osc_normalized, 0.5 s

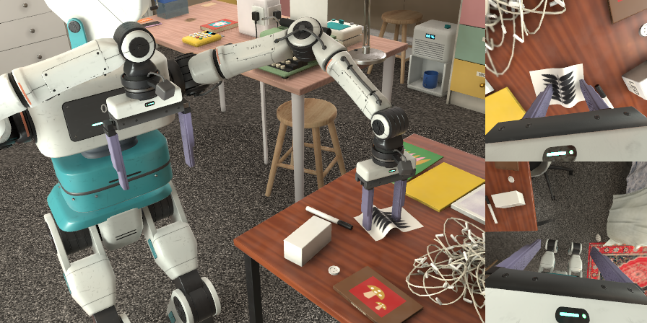R 372 8 1006, 0 0 -100, 0 -100 0, 128. L 507 492 753, 0 0 -100, -19 -98 0, 69. Camera 1219 -261 1524, -76 41 -51, 51 86 -7

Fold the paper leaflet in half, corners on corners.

[0.000, 0.000, 0.000, 0.000, 0.000, 0.000, -1.00, 0.000, 0.014, 0.000, 0.004, 0.003, -0.009, 0.18]
